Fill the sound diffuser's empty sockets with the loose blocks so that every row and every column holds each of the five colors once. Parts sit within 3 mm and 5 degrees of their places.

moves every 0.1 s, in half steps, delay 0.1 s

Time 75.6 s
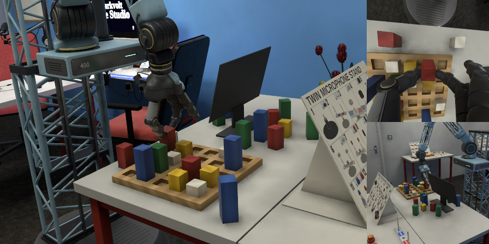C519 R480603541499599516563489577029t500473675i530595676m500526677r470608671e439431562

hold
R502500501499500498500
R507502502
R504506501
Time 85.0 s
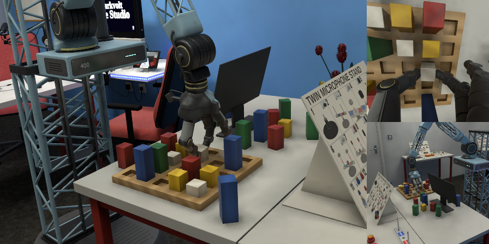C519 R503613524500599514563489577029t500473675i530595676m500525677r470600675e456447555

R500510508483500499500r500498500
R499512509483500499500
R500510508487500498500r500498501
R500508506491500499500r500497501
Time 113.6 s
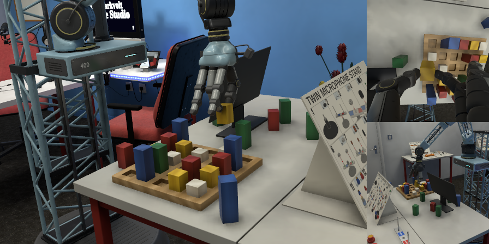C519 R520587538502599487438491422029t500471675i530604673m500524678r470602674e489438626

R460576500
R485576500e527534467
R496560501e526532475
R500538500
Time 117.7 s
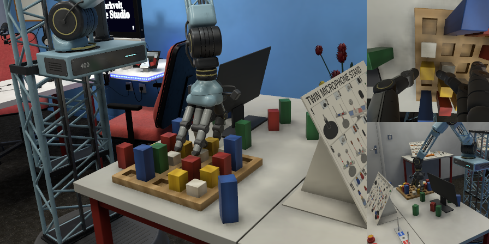C519 R511610537500600499438499422041t500466675i530611668m500530677r470613667e495449605

R508452498t500496500i500510492m500505500r500509492
R522436495i500508493r500507494
R541434490i500506495r500505496
R559442488e509500535
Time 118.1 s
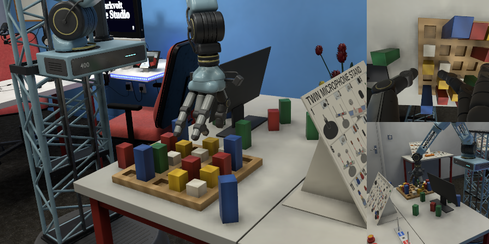C519 R514599536500600499437499422049t500463676i530622659m500535678r470623659e492444610

R574456494500502500500i500504496r500501499e517512535
R580468509i500502498
R572484530500502500500
R561498550i500503497
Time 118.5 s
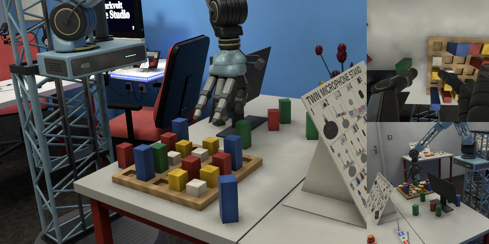C519 R530590536500600499437499423050t500462676i530623659m500535678r470624657e494445617

R544512568502502499500
R527522573
R512528565500502500500
R504530553
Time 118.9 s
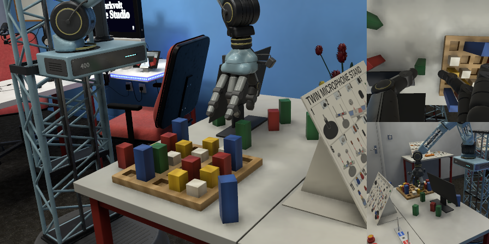C519 R538594551500600500436500424050t500462676i530623659m500535678r470624657e496446625

R500528534
R498524515
R499514504
hold
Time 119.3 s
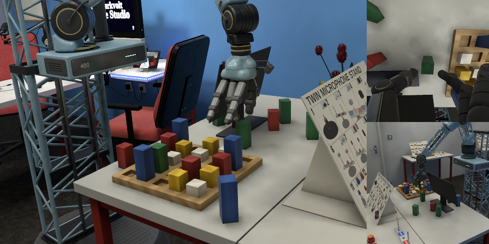C519 R538599557500600499435499424050t500462676i530623659m500535678r470624657e498448629

hold
hold
R500514500502500499500
R500528500t500501500i500502498m500499500
R499534498t500504500m500496500e517522493
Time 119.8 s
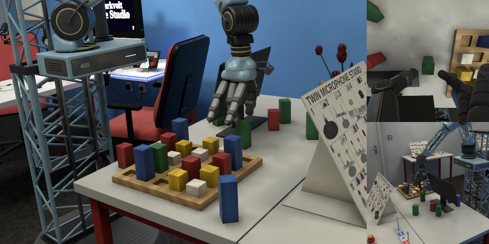C519 R538600557500600500435500424050t500462676i530623659m500535678r470624657e498449628

R500528500
R501518502t500504500m500496500
R500510500t500504500m500496500
Rt500504500m500496500
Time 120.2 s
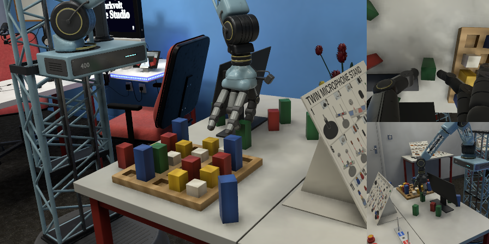C519 R538606557500600500435500424043t500466675i530622660m500532677r470624657e501452627

Rt500504500
Rt500504501m500496501
R500496500t500504501
R500482500t500504500m500500501
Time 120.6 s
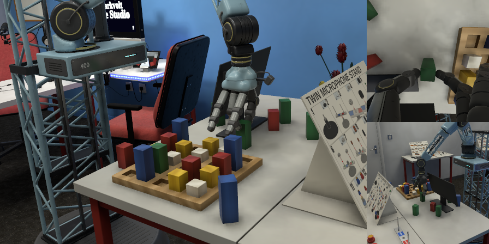C519 R538607557500600500435500424035t500470676i530622660m500528678r470624657e501453626

R497462497t500504499m500494498
R487438485498500501500t500512496i500499500m500480493r500494505
R479422471496500499500t500519492i500496503m500467486r500493506
R464428450494500500500t500522491i500493506m500466485r500492506
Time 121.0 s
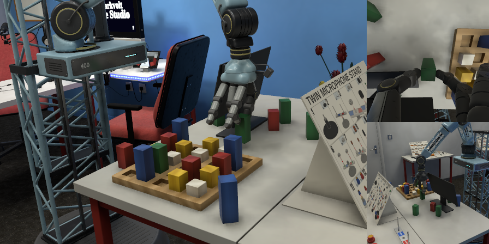C519 R537599556500600500435500424031t500472676i530621661m500527678r470624658e498448628

R452446431494498500500t500523491i500494504m500465485r500492506
R444470419492498500500i500496503r500492506e483484472
R439490416490498501500i500496503r500492505e492494467
R439508418490498501500i500494504r500492505e497502455
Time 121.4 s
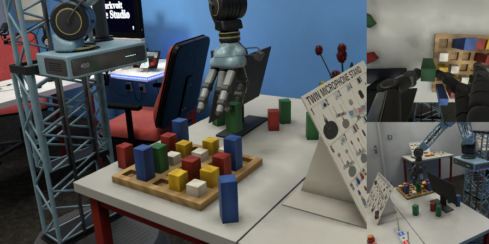C519 R528587542501600495436496423029t500473675i530611668m500526678r470614665e491441624

R444524419489498499500i500497502r500492505e499508448
R451540429491498499500r500492505
R461548447492500500500i500499501r500492505
R476544470r500491504
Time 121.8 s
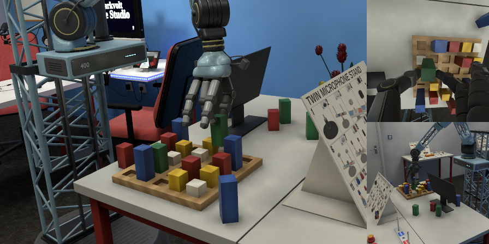C519 R516592525502599488437492423029t500473675i530608671m500526678r470604671e491442613

R490534488
R498518499i500501499r500495502
hold
hold
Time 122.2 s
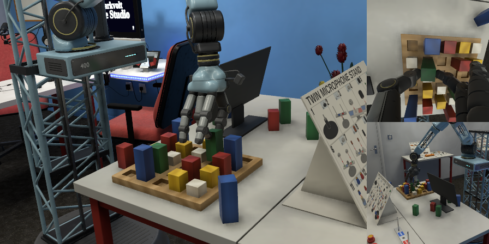C519 R513599520501599486437490423029t500473675i530606671m500526678r470595676e493446607

Ri500497501
R499500498
R503502495498500501500i500495503
R504504493496498501500i500494503
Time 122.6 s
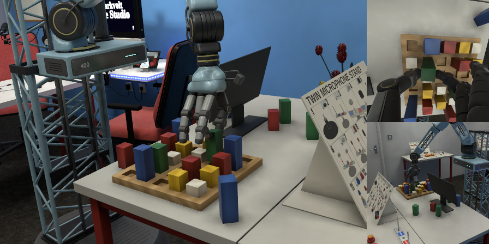C519 R513599520501599486437489423029t500473675i530604672m500526678r470594676e493446607

R503506497
R500506500
R498506501i500496502
R499506504
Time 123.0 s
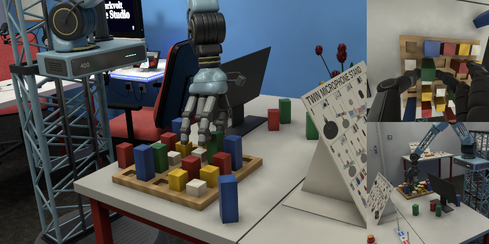C519 R513601519501599484438488423029t500473675i530599675m500526678r470594676e494447607

R500504508
R499502509
R500502500506500500500
R501506491513500500500
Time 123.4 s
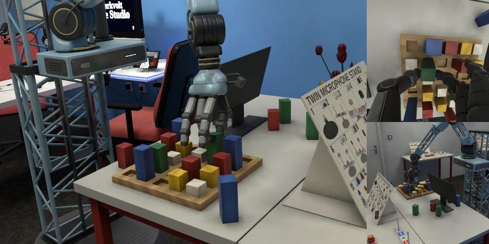C519 R513602521501599484438488423029t500473675i530596676m500526678r470594676e494447608

R502510485517500501500
R502510485517500501500
R502508487513500500500
R501508489508500500500
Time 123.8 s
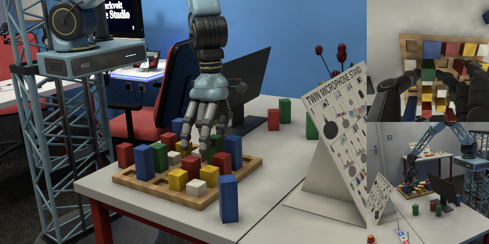C519 R514603518500600494438495422029t500473675i530596676m500526678r470594676e494451601

hold
R499502498502500499500
hold
hold
